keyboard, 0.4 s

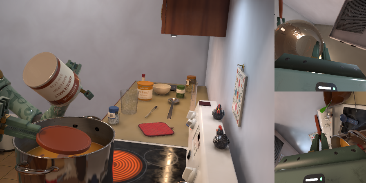R -227 274 607, 97 26 1, -26 97 0, 9. L -205 177 859, 17 -51 -84, 30 -79 54, 8. Base. Camera 635, 1 27 96, 100 -4 0

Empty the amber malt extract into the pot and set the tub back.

R> x9 L> s2 i1 l1 x8
